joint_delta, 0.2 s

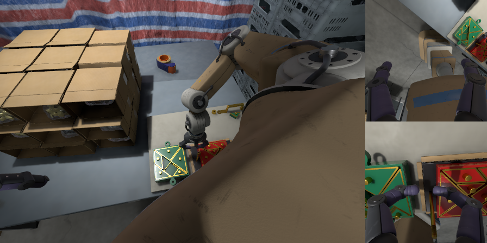R joints 68 48 -120 119 -53 -34 -73, 213 -299 83, 0 0 -100, -69 -72 0, 22, tips 0 -20 130, 0 19 130. L joints 134 18 -84 120 -83 45 -72, 254 128 503, 0 0 -100, 0 -100 0, 126, tips 0 75 146, 0 -74 147. Torso joints 623. Base. Head -48 56. Camera 63 -55 730, 37 -42 -83, -74 -67 0

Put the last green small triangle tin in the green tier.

R495620503491550524615499t500500500i500501500 L501499499499499500499500 B500500500
